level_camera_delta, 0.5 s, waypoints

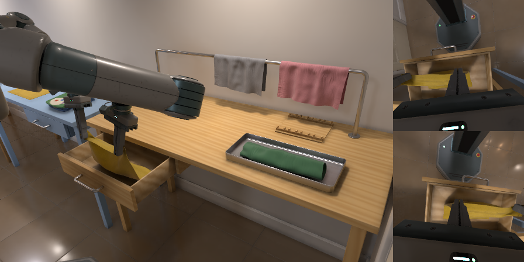R -341 570 919, -26 96 -5, -77 -17 61, 2. L -513 557 1045, 3 96 -27, -80 18 57, 2. Base. Camera 1419, -4 48 88, 100 8 0

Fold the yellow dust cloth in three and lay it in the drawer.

R504481505499500500501 L504479505500500501501
